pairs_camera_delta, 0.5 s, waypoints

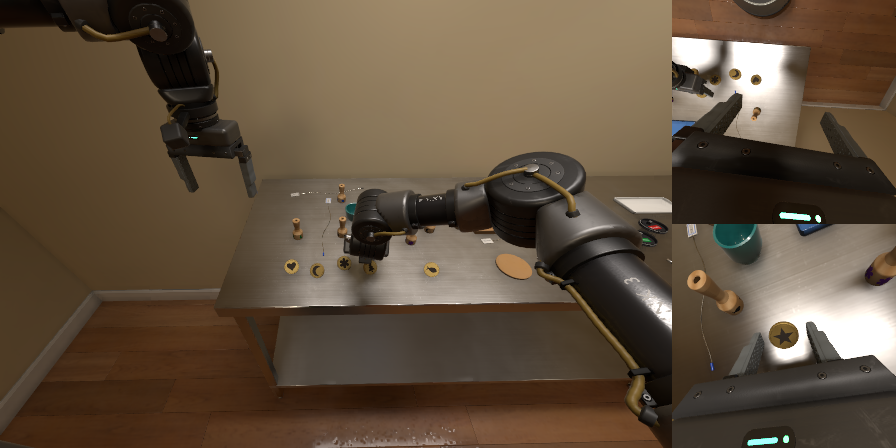R 83 72 736, 7 17 98, 99 8 -9, 60. L -219 -70 482, 0 75 66, -99 -9 11, 110. Base. Camera 560, 0 -75 -66

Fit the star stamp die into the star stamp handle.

R: position x=+0 y=+0 z=+0 grip=-30 | L: position x=+0 y=+0 z=+0
